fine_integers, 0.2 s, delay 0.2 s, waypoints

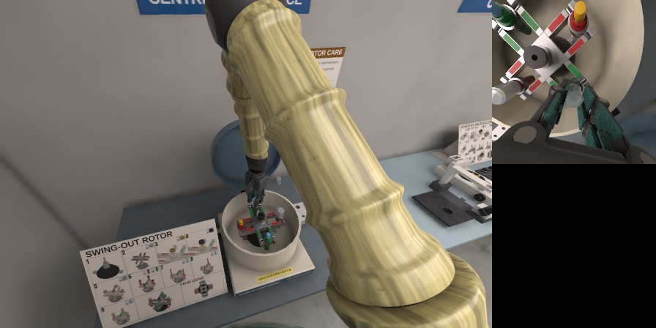R 683 -236 197, 0 0 -100, 86 50 0, 25. Base. Camera 132 -25 855, 75 -23 -62, -29 -96 0
68305,-23650,19745,-15648,-27227,-69,2534,0,0,0

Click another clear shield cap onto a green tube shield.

68334,-23620,18671,-15624,-27191,-63,1481,7,6,6
